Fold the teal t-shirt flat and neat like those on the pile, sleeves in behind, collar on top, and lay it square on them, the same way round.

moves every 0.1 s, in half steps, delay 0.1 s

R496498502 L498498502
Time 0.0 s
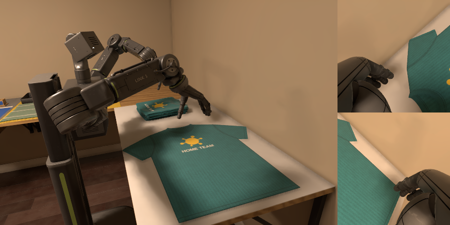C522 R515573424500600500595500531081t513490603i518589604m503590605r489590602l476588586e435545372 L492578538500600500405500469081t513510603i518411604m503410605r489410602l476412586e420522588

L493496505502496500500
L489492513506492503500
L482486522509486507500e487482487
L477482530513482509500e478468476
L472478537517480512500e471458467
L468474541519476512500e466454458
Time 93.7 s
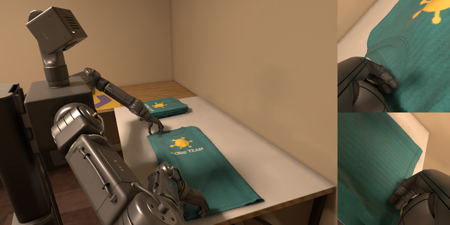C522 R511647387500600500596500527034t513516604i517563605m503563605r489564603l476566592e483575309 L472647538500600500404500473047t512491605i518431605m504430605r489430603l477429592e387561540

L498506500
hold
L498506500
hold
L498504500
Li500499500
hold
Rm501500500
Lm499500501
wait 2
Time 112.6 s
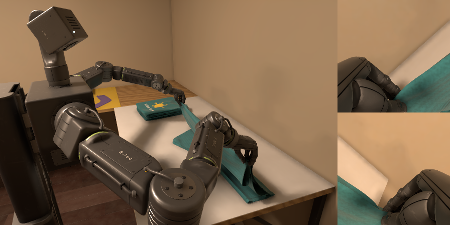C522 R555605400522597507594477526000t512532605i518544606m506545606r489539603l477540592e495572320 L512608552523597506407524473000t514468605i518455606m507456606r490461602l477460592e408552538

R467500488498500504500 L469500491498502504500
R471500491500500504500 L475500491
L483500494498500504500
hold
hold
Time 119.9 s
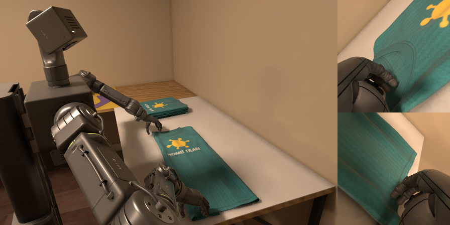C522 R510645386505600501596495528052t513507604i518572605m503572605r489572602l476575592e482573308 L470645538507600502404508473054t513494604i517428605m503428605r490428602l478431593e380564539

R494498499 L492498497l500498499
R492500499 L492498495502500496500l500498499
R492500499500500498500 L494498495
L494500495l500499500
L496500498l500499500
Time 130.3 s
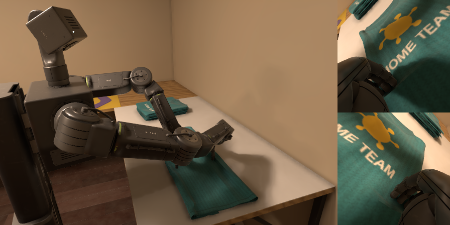C522 R540647474500600501474499596055t512506604i518573605m503574605r489571602l477565592e504588396 L497647461500600501527501404054t513495604i518428605m503428604r490430602l477429592e465553477

Rt500505500i500495500r500495500l500495500 Li500505500r500505500
Rt500505500i500495500m500495500r500495500l500495500 Li500503499m500505500r500505500l500504500
R498506498t500505500i500495500m500495501r500495500l500495500 Li500504500m500505500r499505500
Rt500505500i500495500r500495500l500495500 Li500505500m500505500r499505500l500503500
Rt501505500i500495500m501496501r500495500l500495500 Li500505500m500505500r500505500l500504500
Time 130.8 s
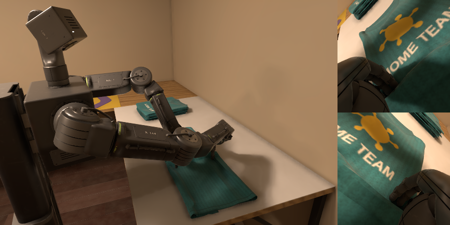C522 R540647474500600501474499596046t512510604i518568605m503570604r489564602l477558592e504588396 L497647461501600501527501404046t512492605i517433605m503433605r490437602l477434592e465553477

R498508498t501505500i500495500m501495500r500495500l500495500 Lt500496500i500506500m500505500r500505500
Rt500505500i500495500r500495500l500495500 Li500505500m500505500r500505500l500504500
Rt500505500i500495500m500496500r500494500l500495500 Li500505500m500504500r500505500l500504500
Rt500505500i500495500m500496501r500494500l500495500 Lt500494500i500506500m500504501r500505500l500504500
Rt500506500i500495500m500496501r500494500l500495500 L498504502m500504501r500505500l500505500
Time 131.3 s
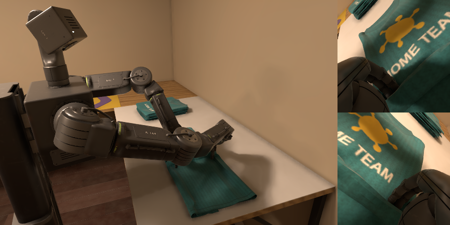C522 R540647474500600501474499596036t512514604i518563605m504564604r489557602l477551592e504588396 L497647461501600501527500404039t512491605i517439605m503440605r489444602l477439592e465553477

Ri500494500m500496501r500494500l500495500 Lt500493500i500506500m500505500r500505500l500505500
Rt500506500i500494500m500496501r500494500l501495500 L498506500t500493500i500506500m500505500r500505500l500506500
R500506496t500507500i500494500m500496501r500493499l501495500 Lt500492500i500506500m500505500r500505500l500506500
Rt501507500i500493500m500496501r500493499 Lt500492499i500506499m500505500r500505500l500506500
R500508496t501508499i500493499m500495500r500493499 Lt500491499i500507499m500505500r500505500l500506500
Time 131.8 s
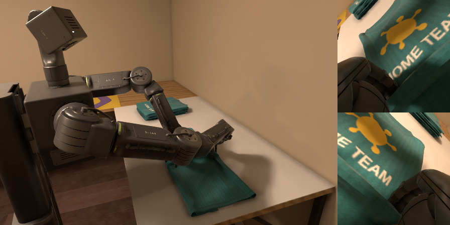C522 R540647474500600501474499596026t512518605i518557606m503558605r489549603l477543592e504588396 L497647461501600501527500404027t512486605i517446606m503447605r489451602l477447592e465553477

Rt500508499i500492499m500495500r500494500l500499500 Lt500491500i500506500m500505500r500505500l500506500
R498508498t500508499i500493499m500495500r500494500 Lm500505500r500505500l500506500
Rt500503500i500494500 Lt501492500i500505500m500505500r500505500l501506499
R498506498i499493499m500496500r501497499 L500506502t501494499i500506499m500505500l501505499
Ri499493499m500496500 Lt501495499i500507499m500505500
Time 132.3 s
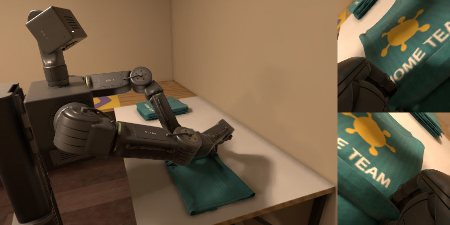C522 R540647474500600500474500596014t512523605i518549606m503550605r489540603l477540592e504588396 L497647461501600500527500404013t512480606i518454606m503455605r489459603l476457592e465553477

Ri500492498m500496500 Li500506498m500505500
Ri500493499m500495500 Lt501492499i500502500m500501500
R498508496i500494498m500495500 L498506500t502479495i499507497m501503498
Ri499495498m500495500 Lt504468489i498512494m501506496
Rt501512498i499497499m500499500 Lt505462483i498516492m501509495
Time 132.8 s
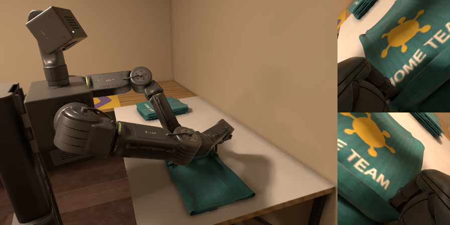C522 R540647474500600500474500596010t512521605i518543606m503545605r489539602l477540592e504588396 L497647461500600500527500404008t512479605i518459605m503459605r489461602l477460591e465553477

Rt502524493i499491497m500497498 L498504500t505464484
Rt504534486i498485493m501494496
R498506498t504536484i498482492m501492496 L498506500i497517491
Rt504534484 Lt505466484i497518491m501510495
Rt504534484
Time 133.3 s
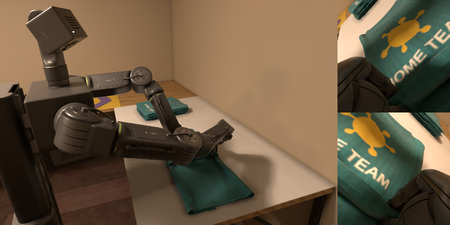C522 R540647474500600500474500596004t513526605i519542605m504543604r489539603l477540592e504588395 L497647461500600500527500404003t512474605i518458605m503458605r489460603l477460591e465553477

R498508498t504535483i498483491m500492496
Ri498482491
hold
R498506500
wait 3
R498508498
hold
hold
R498506500
hold
hold
R498508500
hold
hold
R498506498
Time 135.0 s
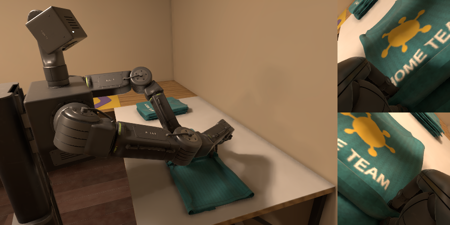C522 R540647474501600500474500596003t512526605i518541605m504543604r489540603l477540592e504588396 L497647461500600501527500404003t513474605i519458605m507458606r489460603l477460591e465553477

hold
hold
hold
R498508500
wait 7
R498504498 L498502502
R498496498e498492504 L498494502e500494500
R498484498e498478504 L498482502e500480500
R498466500e497462506 L498466500e500466498
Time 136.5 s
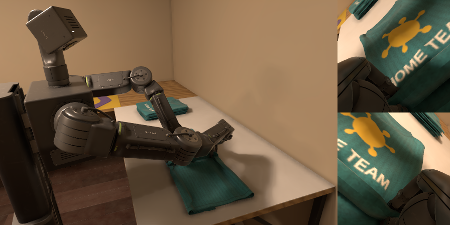C522 R540647474500600500474500596003t512526605i518542605m504543604r489540603l477540592e504588396 L497647461500600500527500404003t513474605i519458605m507458606r489460603l477460591e465553477

R496448500e500452504 L496450500e500452500
R494434499e502444500 L496434498e500442502
R494432497e502442500 L496432500e500440504
R496436498e500442504 L498438500e500444502
R496442500e497444508 L498444502e500446502
